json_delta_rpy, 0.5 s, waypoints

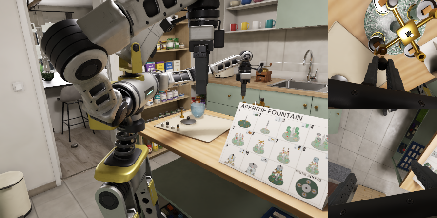R 331 -290 462, 0 0 -100, 0 100 0, 110. L 509 496 255, -1 -1 -100, 5 -100 1, 17. Base. Camera 362 -798 555, -23 93 -29, 97 23 -5

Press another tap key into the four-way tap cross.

{"right": {"position": {"x": -0.8, "y": 0.6, "z": 0.4}}, "left": {"position": {"x": 9.2, "y": 1.5, "z": -6.0}, "rotation": {"roll": 0.6, "pitch": -0.6, "yaw": -0.1}, "grip": 0.12}, "base": {"forward": 0.0, "left": -0.1, "turn_left": 0.0}}
